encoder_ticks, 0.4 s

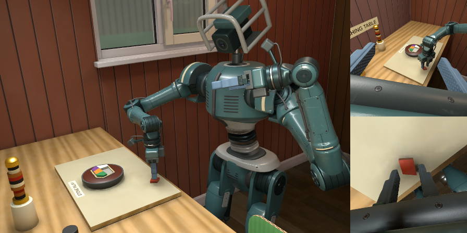R joints 63 36 -77 115 -111 96 112, 380 -112 55, 0 0 -100, -60 -80 0, 33. L joints 37 51 24 124 -63 86 -21, 345 242 454, 41 -89 -22, -90 -36 -24, 110. Torso joints 490. Base. Camera 962 839 649, -56 -77 -31, -79 61 -6
2764,2458,1177,3356,784,3143,3320,33,2474,2626,2326,3455,1334,3026,1811,110,490,0,0,2048

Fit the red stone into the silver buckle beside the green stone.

2755,2460,1173,3345,777,3128,3303,33,2474,2626,2326,3455,1334,3025,1812,110,490,0,0,2048
